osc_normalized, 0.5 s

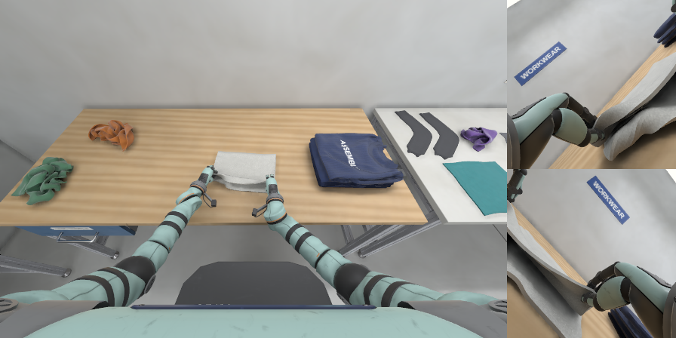R 509 -66 847, 67 0 -75, 75 0 67, 0, tips 14 37 104, 18 50 104, 2 45 107. L 557 174 847, 65 -17 -74, -72 18 -67, 2, tips 13 -28 105, 19 -42 105, 3 -44 107. Base. Head 0 53. Camera 71 1 1528, 60 0 -80, 0 -100 0

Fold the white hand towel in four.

[-0.023, 0.000, -0.028, 0.000, 0.000, 0.000, 0.99, 0.000, 0.000, 0.000, 0.000, 0.000, 0.000, 0.000, 0.000, 0.000, -0.025, 0.006, -0.028, 0.000, 0.000, 0.000, 1.00, 0.000, 0.000, 0.000, 0.000, 0.000, 0.000, 0.000, 0.000, 0.000, 0.000, 0.000, 0.000, 0.000, 0.000]
